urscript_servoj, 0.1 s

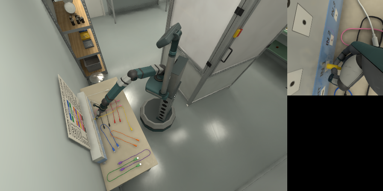R joints -62 65 64 19 128, 405 697 43, -8 88 -47, 52 -37 -77, 1, tips 16 35 106, 18 56 109, 7 45 62. Torso joints 621. Base. Camera -254 903 1283, 27 -47 -84, -86 -51 1
servoj([-1.0879, 1.1304, 1.1117, 0.3290, 2.2270])
rq_move(253)
set_thumb([0.016, 0.035, 0.106])
set_index([0.018, 0.056, 0.109])
set_middle([0.007, 0.045, 0.062])
set_torso([0.621])
set_base([0.000, 0.000, 0.0000])

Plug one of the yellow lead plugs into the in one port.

servoj([-1.0838, 1.1095, 1.1437, 0.3178, 2.2277])
rq_move(255)
set_thumb([0.015, 0.034, 0.106])
set_index([0.018, 0.057, 0.109])
set_middle([0.007, 0.045, 0.063])
set_base([0.000, 0.000, 0.0002])
